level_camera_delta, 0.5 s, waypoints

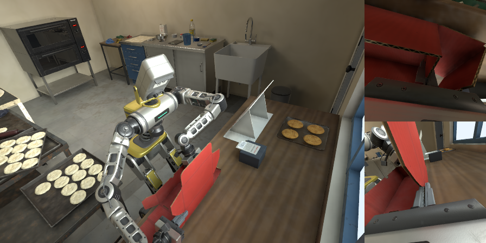R -60 795 463, 59 13 79, 80 -1 -60, 3. L 27 823 698, 40 86 -30, 61 -1 79, 3. Base. Camera 865, -5 57 82, 100 9 0

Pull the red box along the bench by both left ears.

R501502499501500501497 L506514500502500500497 B500500500
